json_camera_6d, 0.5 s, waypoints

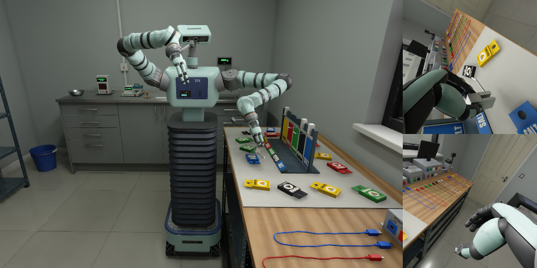R -58 -207 920, 34 90 28, -2 31 -95, 34, tips 12 16 104, 18 63 105, 3 63 105. L 270 50 1120, 31 88 37, -16 -33 93, 15, tips 13 -26 104, 17 -53 105, 3 -53 105. Base. Camera 538, 0 -94 -33
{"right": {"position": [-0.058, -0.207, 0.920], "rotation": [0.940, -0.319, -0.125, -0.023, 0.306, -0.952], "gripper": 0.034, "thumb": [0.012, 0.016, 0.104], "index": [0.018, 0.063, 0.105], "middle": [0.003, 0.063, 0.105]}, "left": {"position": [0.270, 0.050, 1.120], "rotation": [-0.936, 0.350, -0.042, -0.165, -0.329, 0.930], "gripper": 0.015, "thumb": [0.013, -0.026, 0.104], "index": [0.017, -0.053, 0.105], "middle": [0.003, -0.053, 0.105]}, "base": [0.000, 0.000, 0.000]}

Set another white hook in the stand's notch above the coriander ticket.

{"right": {"position": [-0.058, -0.207, 0.920], "rotation": [0.939, -0.319, -0.125, -0.023, 0.305, -0.952], "gripper": 0.034, "thumb": [0.012, 0.016, 0.104], "index": [0.018, 0.062, 0.105], "middle": [0.003, 0.063, 0.105]}, "left": {"position": [0.343, -0.034, 1.140], "rotation": [-0.915, 0.190, 0.355, 0.337, -0.121, 0.934], "gripper": 0.000, "thumb": [0.013, -0.044, 0.097], "index": [0.017, -0.041, 0.101], "middle": [0.004, -0.047, 0.103]}, "base": [0.000, 0.000, 0.000]}
